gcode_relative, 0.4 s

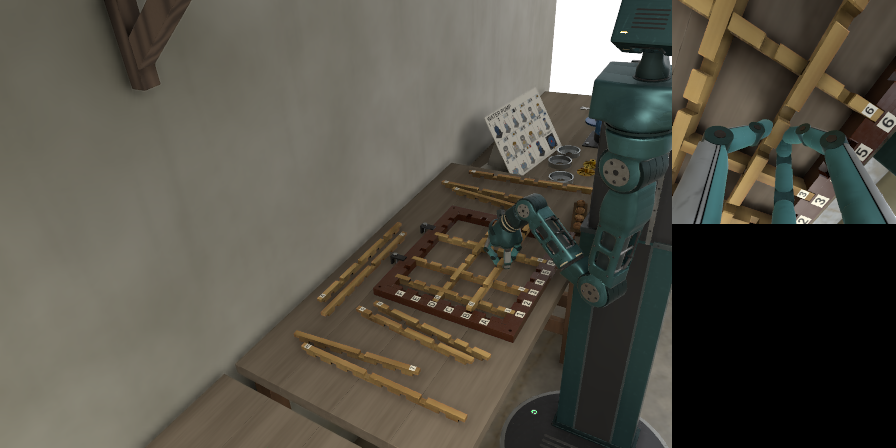R -49 -311 41, -12 -2 -99, 0 100 -2, 7, tips 0 -23 152, 6 3 147, -5 3 152. Base. Camera 1278 163 1072, -65 -55 -52, -58 81 -12

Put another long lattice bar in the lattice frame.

G91 G1 X0.4 Y0.0 Z-12.0 A0.0 B0.0 C0.0 S22.6
M100 (middle) -1.0 0.0 0.0
